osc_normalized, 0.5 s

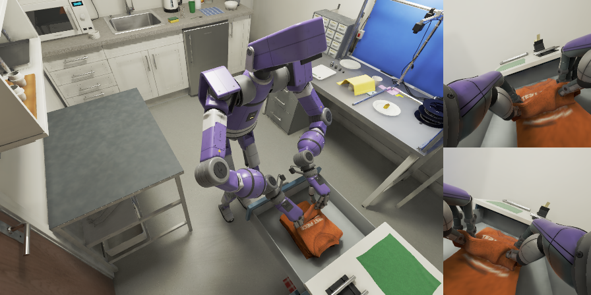R 522 -66 39, 35 31 -88, 93 2 37, 0, tips 28 38 124, 21 54 127, 4 45 124, -12 47 122. L 509 50 38, 40 -23 -89, -92 -16 -37, 1, tips 9 -36 124, 22 -50 126, 10 -54 127, -12 -47 121. Base. Camera 695 -566 973, -57 34 -75, 51 86 0

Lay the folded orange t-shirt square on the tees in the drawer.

[-0.038, 0.001, -0.059, -0.009, 0.050, 0.016, 1.00, 0.000, 0.000, 0.000, 0.000, 0.000, 0.000, 0.000, 0.000, 0.000, 0.000, 0.000, 0.000, -0.038, 0.000, -0.058, -0.001, 0.047, -0.013, 1.00, 0.000, 0.000, 0.000, 0.000, 0.000, 0.000, 0.000, 0.000, 0.000, 0.000, 0.000, 0.000, 0.000, 0.000, 0.000]
